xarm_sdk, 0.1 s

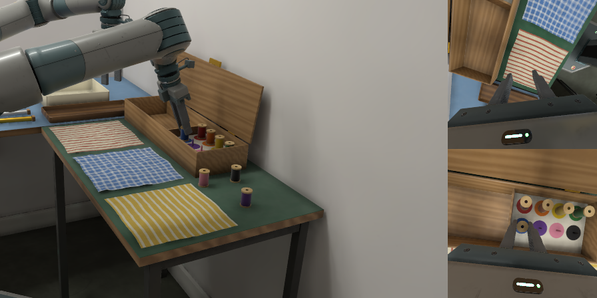R 714 52 833, 34 -1 -94, -1 -100 0, 28. L 545 266 955, 0 0 -100, -87 -49 0, 54. Base. Camera -29 -1290 1382, 52 77 -37, 84 -53 8
right.set_servo_cartesian([714.4, 51.6, 832.6, 179.9, -20.1, -0.5])
right.set_gripper_position(187)
left.set_servo_cartesian([545.0, 266.2, 954.5, -179.9, -0.1, -60.5])
left.set_gripper_position(361)
base.move(0.0, 0.0, 0.0)

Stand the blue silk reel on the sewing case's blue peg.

right.set_servo_cartesian([714.9, 51.6, 832.6, 179.9, -20.1, -0.5])
right.set_gripper_position(286)
left.set_servo_cartesian([544.9, 266.3, 954.4, -179.9, 0.0, -60.5])
